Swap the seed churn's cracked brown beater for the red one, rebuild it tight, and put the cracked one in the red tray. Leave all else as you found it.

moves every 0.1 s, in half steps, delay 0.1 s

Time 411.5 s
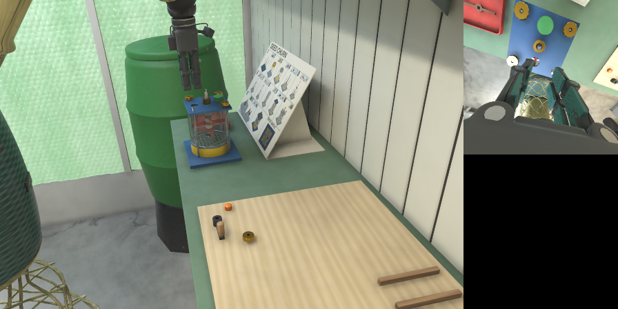C528 R468579503500600500528500404035e435484393

R536504393500452500500e537526389
R538512393500454500500e533530390
R537522395498454501500e529536396
R534530398498454501500e529542402
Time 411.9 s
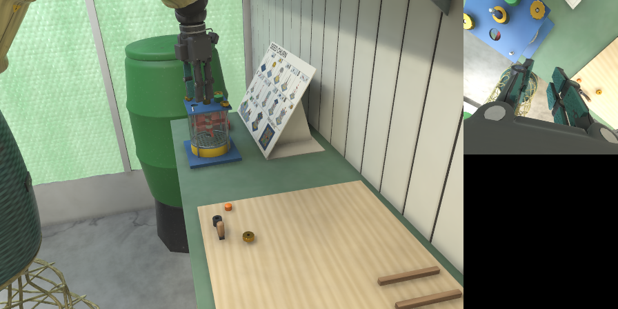C528 R477581477500600501563501423035e444491363

R533542403497454499500e526546405
R533548403497454499500e524550408
R533552403498454501500e521554411
R534552405500454500500e517556410
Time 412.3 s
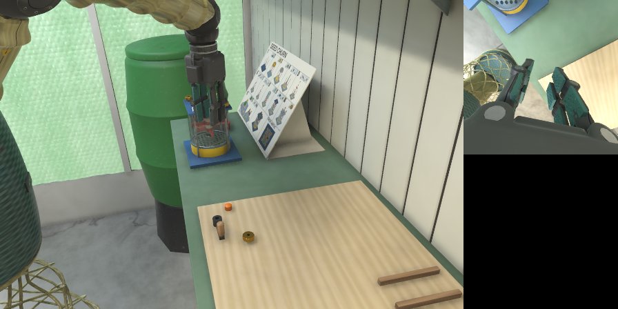C528 R483589458500600500584500445035e448499347

R534554405500454500500e513558411
R532554405497454499500e510560415
R532552407497454499500
R532552407499454498500
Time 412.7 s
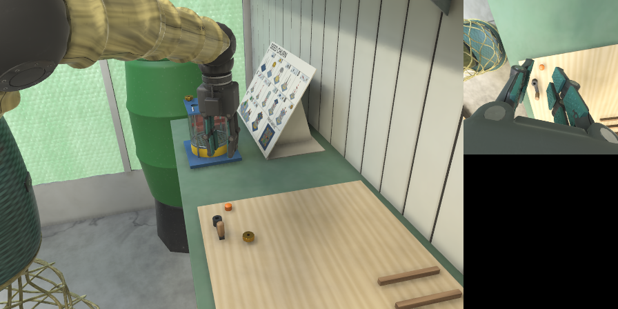C528 R491602435500600500598500482035e451515323

R532552405500454500500e494564418
R532552405498454501500e491564421
R531554410497456499500e489562430
R527556422499458498500e488556439
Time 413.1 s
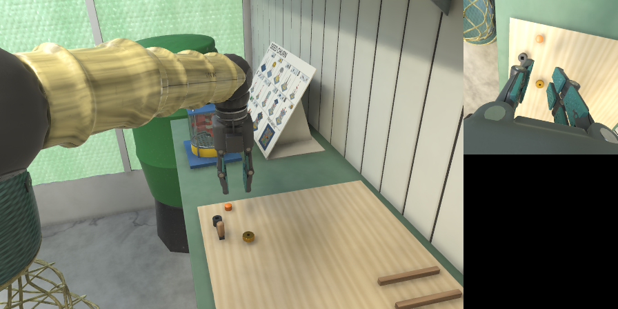C528 R498611417500600500599500512035e449526310

R517554448500466500500e496544461
R508548474498476501500e502528480
R504536492497486499500e507516496
R500520500499492498500
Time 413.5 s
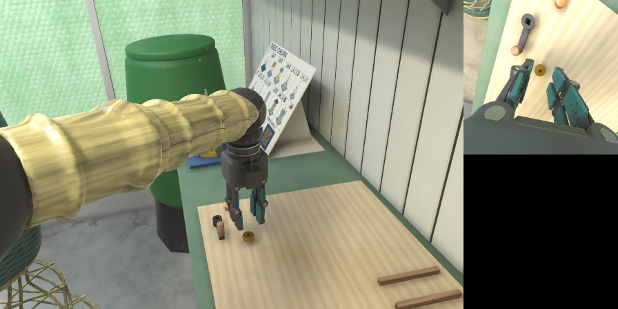C528 R502623404499600500593500537035e448536301

R498506501
hold
hold
hold
hold
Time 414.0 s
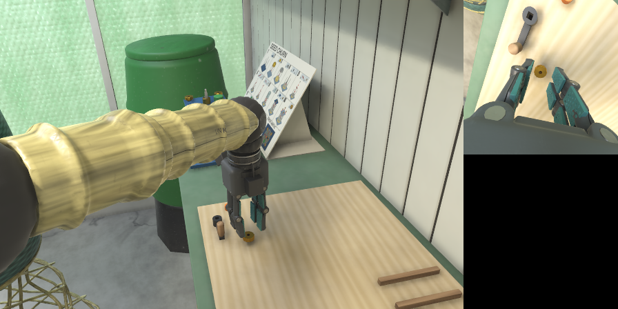C528 R502626404500600500592500540035e449537300

hold
R499498503
hold
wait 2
R500512500
